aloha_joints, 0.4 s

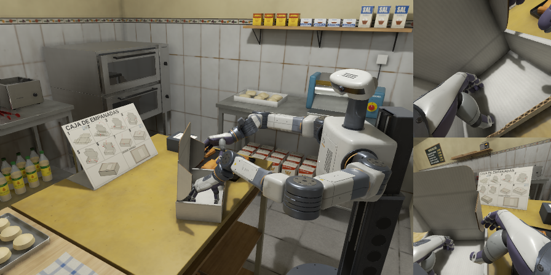R joints 83 40 -75 116 35 -66 115, 606 -31 1016, 36 64 -68, 93 -34 18, 72, tips 15 4 125, 20 92 125, 4 89 126, -12 90 122, -27 90 109. L joints 99 38 -102 101 63 -62 63, 617 118 896, 1 0 -100, -99 16 -1, 73, tips 13 -2 124, 21 -90 125, 4 -89 125, -12 -90 122, -27 -89 109. Torso joints 586. Base. Camera 574 1088 1568, 3 -92 -38, -100 -4 1
[1.731, 0.670, -1.777, 1.759, 1.095, -1.077, 1.100, 0.76, 0.013, -0.002, 0.124, 0.021, -0.090, 0.125, 0.004, -0.089, 0.125, -0.012, -0.090, 0.122, -0.027, -0.089, 0.109, 1.445, 0.693, -1.317, 2.028, 0.611, -1.153, 2.003, 0.75, 0.015, 0.004, 0.125, 0.020, 0.092, 0.125, 0.004, 0.089, 0.126, -0.012, 0.090, 0.122, -0.027, 0.090, 0.109, 0.586, 0.000, 0.000, 0.000]

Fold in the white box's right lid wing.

[1.710, 0.676, -1.791, 1.773, 1.043, -1.058, 1.134, 0.60, 0.019, -0.007, 0.125, 0.021, -0.090, 0.125, 0.004, -0.089, 0.125, -0.012, -0.090, 0.122, -0.027, -0.089, 0.109, 1.451, 0.669, -1.323, 2.007, 0.611, -1.149, 1.997, 0.71, 0.015, 0.004, 0.125, 0.022, 0.084, 0.125, 0.004, 0.089, 0.126, -0.012, 0.090, 0.122, -0.027, 0.091, 0.108, 0.585, 0.000, 0.000, 0.000]
